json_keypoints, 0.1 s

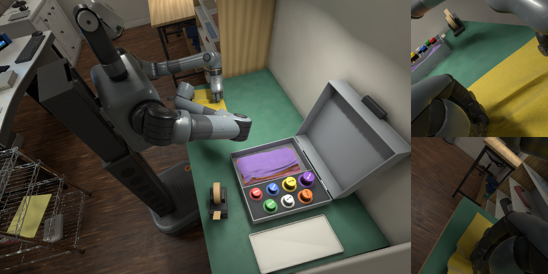R 311 192 775, 2 4 -100, 43 90 4, 0, tips 18 48 118, 24 57 123, 6 53 121, -13 41 58. L 449 117 775, -2 -3 -100, 43 90 -4, 0, tips 18 -47 119, 24 -57 124, 6 -54 122, -13 -41 57. Base. Camera 63 -652 1599, 20 56 -80, 86 -49 -13
{"right": {"points": [308.9, 187.8, 894.9, 306.6, 183.3, 774.6, 315.2, 201.3, 775.4], "thumb": [17.9, 47.7, 118.4], "index": [24.4, 56.9, 123.2], "middle": [5.6, 53.0, 121.2], "ring": [-13.3, 40.8, 58.2]}, "left": {"points": [451.6, 121.0, 895.1, 453.8, 126.1, 774.8, 445.1, 108.1, 775.5], "thumb": [17.9, -47.2, 119.1], "index": [24.4, -56.8, 123.6], "middle": [5.6, -54.3, 122.1], "ring": [-13.4, -41.2, 57.1]}, "base": [0.0, 0.0, 0.000]}

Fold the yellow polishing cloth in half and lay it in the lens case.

{"right": {"points": [309.6, 187.7, 892.8, 307.0, 182.9, 772.5, 315.6, 200.9, 773.2], "thumb": [17.9, 42.7, 121.4], "index": [24.4, 54.9, 123.2], "middle": [5.6, 55.6, 123.3], "ring": [-13.3, 41.7, 57.1]}, "left": {"points": [452.3, 121.1, 892.7, 454.4, 126.3, 772.4, 445.8, 108.3, 773.2], "thumb": [16.8, -39.3, 122.2], "index": [24.4, -55.5, 123.1], "middle": [5.6, -56.8, 123.7], "ring": [-13.4, -42.3, 58.1]}}
